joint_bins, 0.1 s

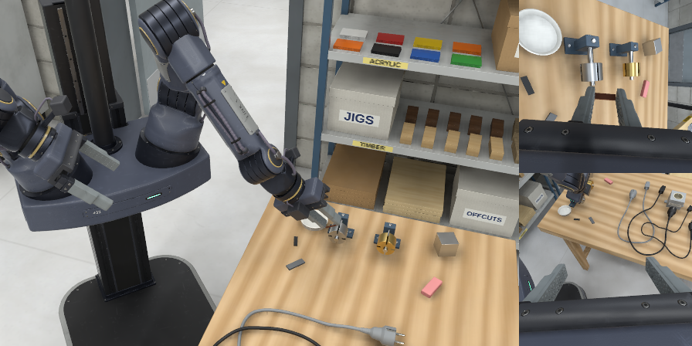R joints -19 3 -11 115 32 45 95, 412 -73 308, 28 68 -67, 94 -35 4, 110. L joints -39 54 -57 109 -45 24 173, 487 361 104, 22 63 -74, 66 46 59, 29. Torso joints 513. Camera 1224 -185 904, -71 37 -60, 45 89 0

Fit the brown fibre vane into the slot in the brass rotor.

128 128 128 128 128 128 128 255 129 126 124 127 140 124 126 0 128
